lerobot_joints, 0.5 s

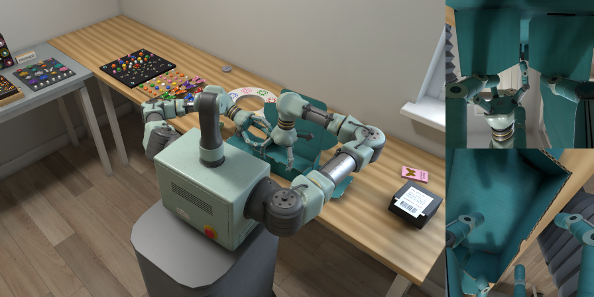R joints 92 16 -85 109 137 -115 -46, 396 -6 77, -9 1 -100, -100 4 9, 107, tips 0 -62 147, 53 30 147, -54 31 147. L joints 59 55 -67 104 -53 56 31, 455 94 97, -3 -97 -24, 85 10 -51, 63, tips 0 40 146, 33 -21 146, -35 -20 147. Torso joints 246. Base. Camera -520 -487 1032, 58 48 -66, 62 -78 -3
{"right_j1.pos": 92.4, "right_j2.pos": 15.7, "right_j3.pos": -84.8, "right_j4.pos": 108.8, "right_j5.pos": 137.2, "right_j6.pos": -115.5, "right_j7.pos": -45.5, "right_grip.pos": 75, "right_thumb_x.pos": 0.0, "right_thumb_y.pos": -62.2, "right_thumb_z.pos": 147.2, "right_index_x.pos": 52.6, "right_index_y.pos": 30.1, "right_index_z.pos": 146.7, "right_middle_x.pos": -53.6, "right_middle_y.pos": 31.2, "right_middle_z.pos": 147.0, "left_j1.pos": 58.7, "left_j2.pos": 55.2, "left_j3.pos": -67.0, "left_j4.pos": 104.5, "left_j5.pos": -52.6, "left_j6.pos": 56.2, "left_j7.pos": 31.3, "left_grip.pos": 45, "left_thumb_x.pos": 0.0, "left_thumb_y.pos": 40.4, "left_thumb_z.pos": 146.3, "left_index_x.pos": 32.6, "left_index_y.pos": -21.2, "left_index_z.pos": 146.2, "left_middle_x.pos": -34.7, "left_middle_y.pos": -19.7, "left_middle_z.pos": 146.9, "t1.pos": 246.1, "forward.pos": 0.0, "left.pos": 0.0, "turn_left.pos": 0.0}

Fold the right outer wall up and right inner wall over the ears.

{"right_j1.pos": 95.6, "right_j2.pos": 25.9, "right_j3.pos": -81.2, "right_j4.pos": 112.5, "right_j5.pos": 141.6, "right_j6.pos": -114.1, "right_j7.pos": -43.7, "right_grip.pos": 50, "right_thumb_x.pos": 0.0, "right_thumb_y.pos": -49.2, "right_thumb_z.pos": 147.1, "right_index_x.pos": 32.8, "right_index_y.pos": 18.6, "right_index_z.pos": 146.7, "right_middle_x.pos": -35.0, "right_middle_y.pos": 20.4, "right_middle_z.pos": 147.0, "left_j1.pos": 58.4, "left_j2.pos": 55.0, "left_j3.pos": -67.0, "left_j4.pos": 104.2, "left_j5.pos": -52.7, "left_j6.pos": 56.2, "left_j7.pos": 30.9, "left_grip.pos": 47, "left_thumb_x.pos": 0.0, "left_thumb_y.pos": 42.4, "left_thumb_z.pos": 146.5, "left_index_x.pos": 39.8, "left_index_y.pos": -15.1, "left_index_z.pos": 146.4, "left_middle_x.pos": -35.0, "left_middle_y.pos": -19.8, "left_middle_z.pos": 147.0, "t1.pos": 244.2, "forward.pos": 0.0, "left.pos": 0.0, "turn_left.pos": 0.0}
